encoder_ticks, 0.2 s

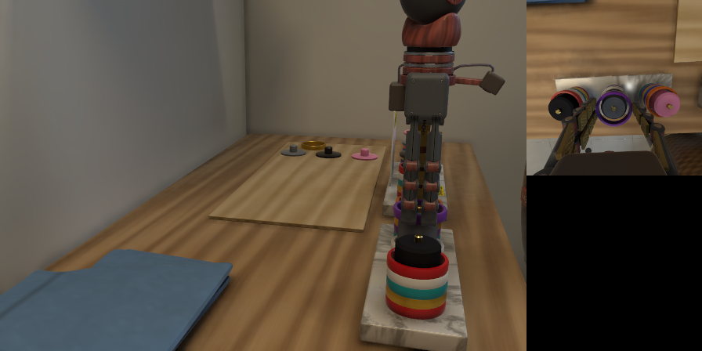R joints -36 12 40 100 1 28 40, 423 285 128, -1 0 -100, -10 -100 0, 71. Torso joints 317. Base. Camera 505 1030 372, 17 -95 -27, -98 -18 -1
1642,2186,2500,3185,2057,2368,2509,71,317,0,0,2048

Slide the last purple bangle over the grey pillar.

1641,2213,2516,3173,2058,2335,2508,61,316,0,0,2048
